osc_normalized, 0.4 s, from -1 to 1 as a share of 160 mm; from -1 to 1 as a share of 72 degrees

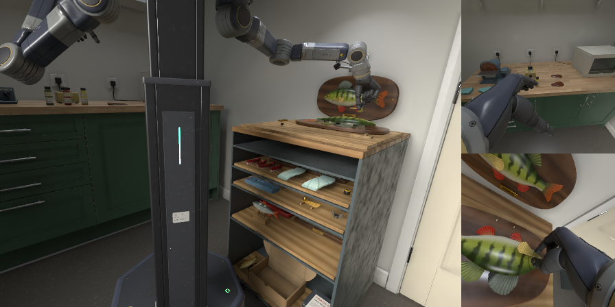R 37 -794 974, 0 1 -100, 20 -98 -1, 0, tips 15 37 124, 16 58 125, 6 45 62, -10 43 56, -22 41 51. L 399 318 1209, 51 -39 -76, -77 -61 -21, 96, tips 15 12 123, 21 -106 124, 4 -106 125, -13 -107 122, -28 -104 102. Base. Camera -754 39 1010, 92 -29 -26, -29 -96 4

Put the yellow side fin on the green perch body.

[0.064, -0.061, -0.051, -0.001, -0.004, 0.169, 1.00, 0.000, 0.000, 0.000, 0.000, 0.000, 0.000, 0.000, 0.000, 0.000, 0.000, 0.000, 0.000, 0.000, 0.000, 0.000, 0.000, -0.002, 0.001, 0.000, 0.000, 0.000, -1.00, 0.000, 0.000, 0.000, 0.000, 0.000, 0.000, 0.000, 0.000, 0.000, 0.000, 0.000, 0.000, 0.000, 0.000, 0.000, 0.000, 0.000, 0.000]
